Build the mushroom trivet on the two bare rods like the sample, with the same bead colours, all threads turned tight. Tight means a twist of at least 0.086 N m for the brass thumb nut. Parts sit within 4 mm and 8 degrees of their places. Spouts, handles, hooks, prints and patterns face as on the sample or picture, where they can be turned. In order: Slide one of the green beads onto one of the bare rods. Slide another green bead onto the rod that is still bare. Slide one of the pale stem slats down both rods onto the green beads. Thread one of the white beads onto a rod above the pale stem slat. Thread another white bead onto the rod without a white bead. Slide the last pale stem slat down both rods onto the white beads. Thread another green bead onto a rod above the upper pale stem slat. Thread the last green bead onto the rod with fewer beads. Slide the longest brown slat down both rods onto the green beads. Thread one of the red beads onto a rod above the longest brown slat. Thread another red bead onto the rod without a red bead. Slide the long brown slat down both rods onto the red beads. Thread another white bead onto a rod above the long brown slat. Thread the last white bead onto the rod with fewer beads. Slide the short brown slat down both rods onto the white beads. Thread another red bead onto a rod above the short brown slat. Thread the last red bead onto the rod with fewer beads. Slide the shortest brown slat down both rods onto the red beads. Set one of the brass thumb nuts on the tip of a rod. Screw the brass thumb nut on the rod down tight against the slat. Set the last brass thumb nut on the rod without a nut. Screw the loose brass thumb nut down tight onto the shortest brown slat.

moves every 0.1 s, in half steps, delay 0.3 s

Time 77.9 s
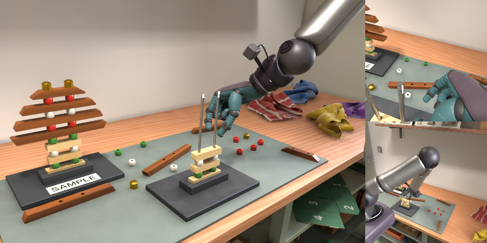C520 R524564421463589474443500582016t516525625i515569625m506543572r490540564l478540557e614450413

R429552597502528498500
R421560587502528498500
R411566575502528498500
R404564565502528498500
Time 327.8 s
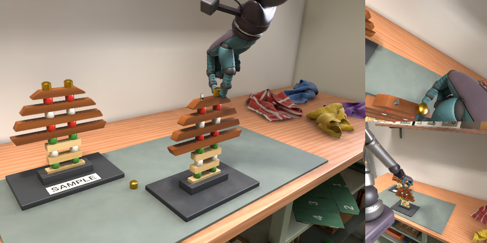C520 R523539410500600500459500591011t516528624i516564625m506545572r490541564l478540559e560417338

Rt500508500i500492499
Rt506509499i496491498
Rt507508499i495491498
Rt507504499i496495498
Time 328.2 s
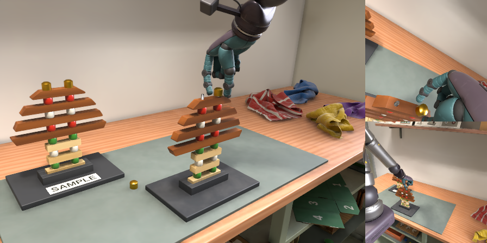C520 R523539410500600500459500591004t502533624i529560625m506545572r490541564l478540559e560417338

Rt507503499
Rt508503499i496496498
Rt508504499i496496498
Rt508504499i495496498
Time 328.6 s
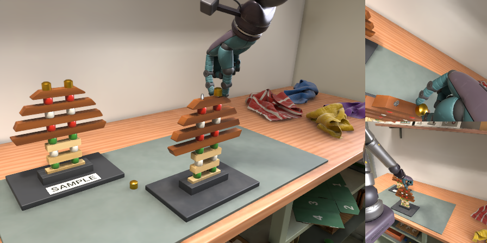C520 R523539410500600500459500591000t505538624i526556625m506545572r490541564l478540559e560417338

Rt509504498i495496498
Rt509504498i495496498
Rt507504498
hold
